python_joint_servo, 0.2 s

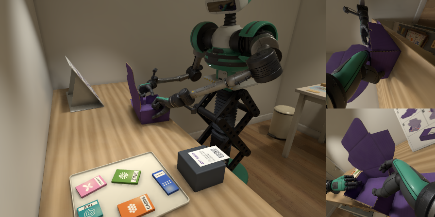R joints -8 24 3 102 102 -42 -6, 463 -163 80, 15 95 -26, 99 -12 12, 63, tips 16 7 124, 23 85 125, 7 86 125, -10 40 66, -21 39 59. L joints 83 49 -114 104 10 -1 9, 503 48 39, 69 -21 -70, 19 98 -11, 3, tips 15 -38 122, 24 -56 123, 8 -56 124, -10 -44 56, -22 -42 51. Torso joints 293. Base. Camera 857 893 475, -40 -83 -39, -90 43 1
right.servo_j([-0.138, 0.421, 0.051, 1.789, 1.786, -0.738, -0.099])
right.gripper.move(0.063)
right.move_thumb(0.016, 0.007, 0.124)
right.move_index(0.023, 0.085, 0.125)
right.move_middle(0.007, 0.086, 0.125)
right.move_ring(-0.010, 0.040, 0.066)
right.move_little(-0.021, 0.039, 0.059)
left.servo_j([1.453, 0.848, -1.991, 1.809, 0.183, -0.018, 0.157])
left.gripper.move(0.003)
left.move_thumb(0.015, -0.038, 0.122)
left.move_index(0.024, -0.056, 0.123)
left.move_middle(0.008, -0.056, 0.124)
left.move_ring(-0.010, -0.044, 0.056)
left.move_little(-0.022, -0.042, 0.051)
torso.move(0.293)
base.move(0.000, 0.000, 0.000)

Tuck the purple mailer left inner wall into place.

right.servo_j([-0.139, 0.408, 0.054, 1.778, 1.795, -0.743, -0.127])
right.gripper.move(0.056)
right.move_thumb(0.013, 0.012, 0.124)
right.move_index(0.023, 0.080, 0.125)
right.move_middle(0.007, 0.082, 0.125)
right.move_little(-0.021, 0.039, 0.060)
left.servo_j([1.447, 0.846, -1.989, 1.805, 0.182, -0.017, 0.156])
left.gripper.move(0.000)
left.move_thumb(0.021, -0.073, 0.102)
left.move_index(0.021, -0.042, 0.117)
left.move_middle(0.005, -0.040, 0.114)
left.move_ring(-0.010, -0.043, 0.056)
left.move_little(-0.021, -0.041, 0.052)
